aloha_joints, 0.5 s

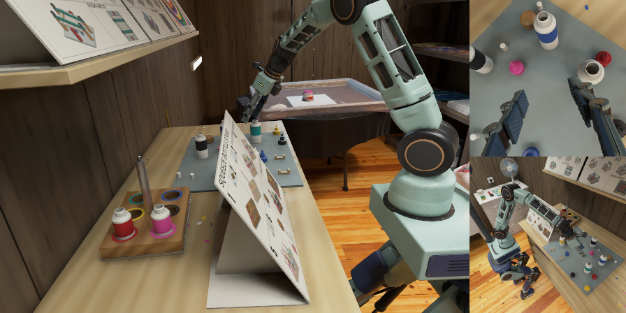R joints 37 26 -30 94 40 41 -51, 406 -513 1000, 42 -30 -86, -58 -81 0, 60. Torso joints 277. Base. Camera 432 651 1342, 4 -92 -40, -100 -1 -7
[0.640, 0.452, -0.519, 1.633, 0.707, 0.719, -0.892, 0.43, 0.277, 0.000, 0.000, 0.000]

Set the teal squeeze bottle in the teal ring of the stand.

[0.821, 0.554, -0.487, 1.524, 0.858, 0.772, -1.117, 0.43, 0.277, 0.000, 0.000, 0.000]
